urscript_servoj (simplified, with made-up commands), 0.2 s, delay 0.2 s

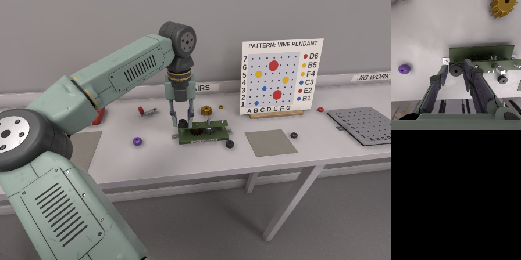R joints -55 105 75 97 72 102 -50, 719 39 72, 0 0 -100, 7 -100 0, 35. Torso joints 557. Camera 241 0 445, 76 0 -66, -1 -100 0
servoj([-0.9671, 1.8407, 1.3117, 1.6887, 1.2633, 1.7851, -0.8646])
rq_move(181)
set_torso([0.557])

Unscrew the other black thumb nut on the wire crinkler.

servoj([-0.9674, 1.8465, 1.3159, 1.6874, 1.2603, 1.7814, -0.0128])
set_torso([0.558])
